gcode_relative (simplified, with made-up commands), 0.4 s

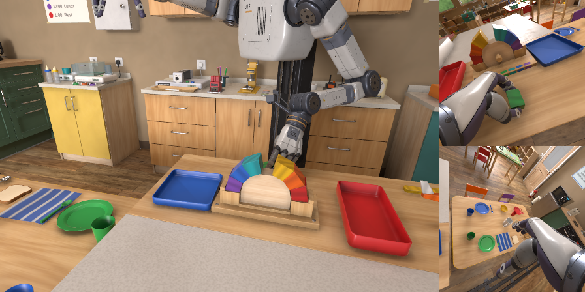R 625 7 458, 0 0 -100, 100 0 0, 96, tips 15 -12 123, 21 106 124, 4 106 125, -13 107 122, -28 104 102. L 317 329 28, 26 -27 -93, -71 -70 0, 39, tips 15 -19 124, 24 -73 125, 6 -73 125, -10 -40 62, -21 -39 57. Base. Camera 846 866 400, -50 -78 -38, -84 54 0

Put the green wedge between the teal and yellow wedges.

T2 G91 G1 X21.3 Y18.0 Z58.2 A8.3 B8.0 C0.4 S24.2
T2 M100 (ring) 0.1 -0.3 -2.7
T2 M100 (little) -0.2 -0.1 -2.7
